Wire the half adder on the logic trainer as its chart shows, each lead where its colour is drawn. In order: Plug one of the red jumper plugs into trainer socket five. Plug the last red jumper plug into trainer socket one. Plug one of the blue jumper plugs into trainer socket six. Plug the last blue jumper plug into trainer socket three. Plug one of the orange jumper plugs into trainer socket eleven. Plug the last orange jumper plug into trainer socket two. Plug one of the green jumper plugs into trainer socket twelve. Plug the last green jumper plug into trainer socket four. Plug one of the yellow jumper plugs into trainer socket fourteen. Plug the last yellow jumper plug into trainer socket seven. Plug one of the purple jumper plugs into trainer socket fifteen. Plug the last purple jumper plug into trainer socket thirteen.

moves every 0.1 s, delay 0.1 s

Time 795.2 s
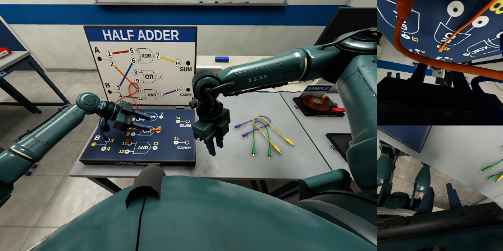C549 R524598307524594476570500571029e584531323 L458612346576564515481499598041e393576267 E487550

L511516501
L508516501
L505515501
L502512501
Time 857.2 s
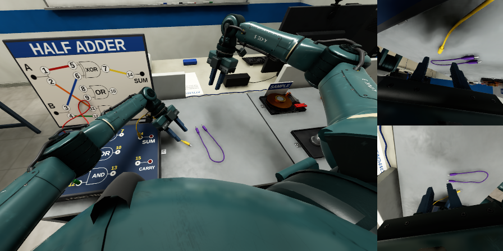C549 R528587379485598489560501420030e586540329 L493623339563571468545500589044e439567286 E478550

L509516494500502499500
L509516494500502499500
L506516496
L506515497
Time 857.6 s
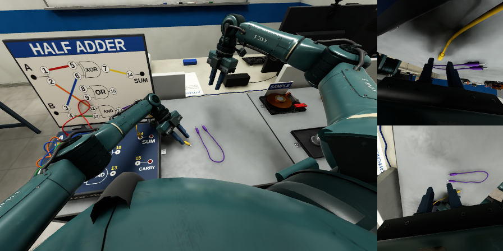C549 R528587379485598489560501420030e586540329 L496631336563570466548500588030e445569286 E478550

L503513499
L501509501
hold
L500505501500500501470
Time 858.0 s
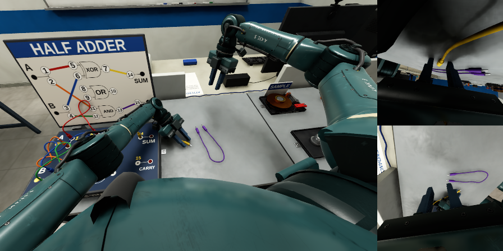C549 R528587380485598489560501420030e586540329 L497633336563570465548500588030e451568286 E478550

hold
hold
L501505503
hold
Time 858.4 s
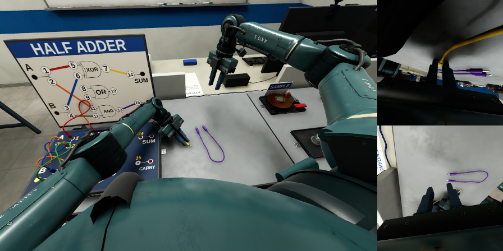C549 R528587380485598489560501420030e586540329 L497633336562570464549501587011e453567286 E478550

hold
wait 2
L501500501502500501500
L500493500503501502500
L498485498503504503500
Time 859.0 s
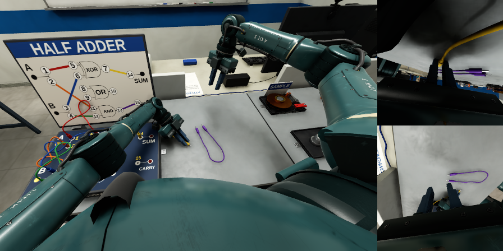C549 R528588379485598489560501420030e586540329 L497633336561571465549500587011e446569285 E478550

L496478498503507505500e483488503
L492469498506512509500
L486461498509517512500
L478458498512521514500
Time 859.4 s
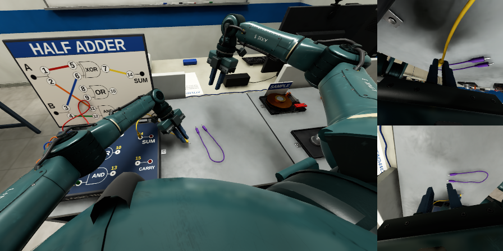C549 R528587379485598489560501420030e586540329 L494621335548580464561499579011e438562288 E478550

L471461499514523514500
L464466500516525513500
L458471501518525512500e467471499
L455475502519525510500e460471493
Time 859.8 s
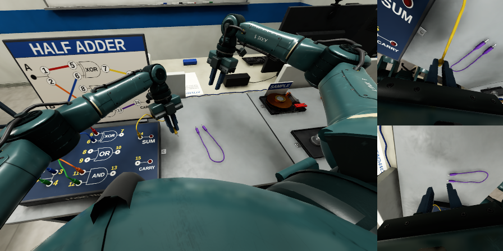C549 R528587379485598489560501420030e586540329 L478603335515596475587499549011e426549289 E478550

L453477502520525508500
L453479502521525507500
L454482503521524505500
L452489505524522503500
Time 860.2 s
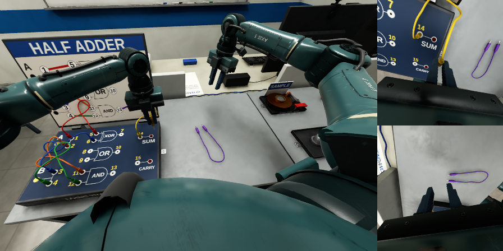C549 R528587379484598489560501420030e586539329 L460594336500600500599500517011e405540280 E478550

L452499505526519501500
L452511505527516499500
L455520506527513497500e454520444
L460529507527511495500e464525444
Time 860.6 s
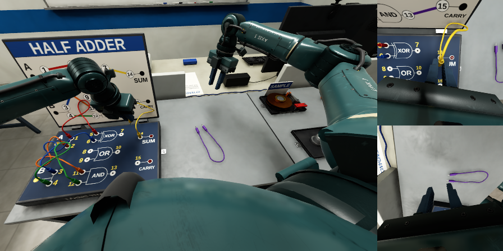C549 R528587379484598489560501420030e586539329 L439596338504592539599500490011e383545259 E478550

L466533507526511494500e473527446
L477531504521509495500e484524459
L487522503514506497500
L495512502507503498500
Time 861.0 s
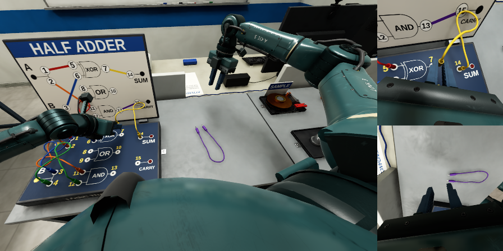C549 R529587379485598489560501420030e586540329 L426609339517574566597500475011e376555242 E478550

L498504501
hold
hold
hold
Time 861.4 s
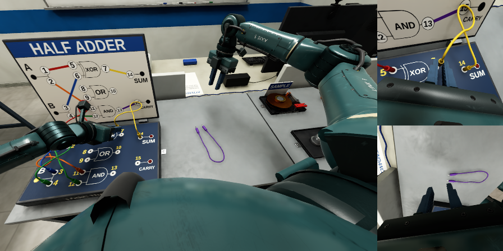C549 R528587379485598489560501420030e586540329 L425611340519571568596500473011e376555241 E478550

hold
L501500500
L501501499
hold
L500500500
L500499500501500500500
